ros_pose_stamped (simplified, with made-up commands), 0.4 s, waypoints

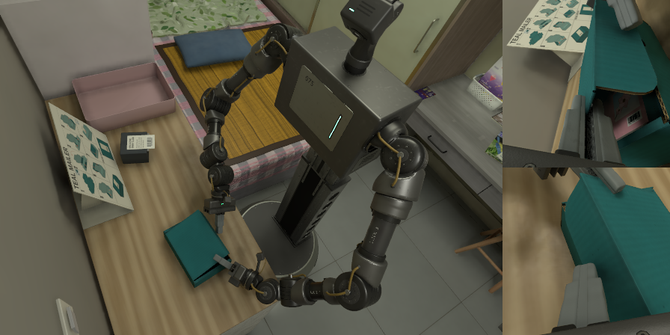R 441 11 89, 37 63 -68, 92 -18 34, 0. L 503 104 99, 38 -91 -17, -34 3 -94, 5. Base. Camera 750 399 1227, -41 -40 -82, -82 56 14
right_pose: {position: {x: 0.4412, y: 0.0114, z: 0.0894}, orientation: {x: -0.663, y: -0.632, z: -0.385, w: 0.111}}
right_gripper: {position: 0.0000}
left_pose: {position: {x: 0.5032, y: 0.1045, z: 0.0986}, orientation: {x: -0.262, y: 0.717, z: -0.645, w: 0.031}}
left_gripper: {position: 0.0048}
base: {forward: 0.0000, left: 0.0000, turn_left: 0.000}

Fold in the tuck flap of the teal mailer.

right_pose: {position: {x: 0.4400, y: 0.0550, z: 0.1066}, orientation: {x: -0.644, y: -0.652, z: -0.381, w: 0.123}}
right_gripper: {position: 0.0002}
left_pose: {position: {x: 0.5034, y: 0.1040, z: 0.1017}, orientation: {x: -0.276, y: 0.720, z: -0.637, w: 0.008}}
left_gripper: {position: 0.0002}
base: {forward: -0.0002, left: 0.0000, turn_left: 0.000}
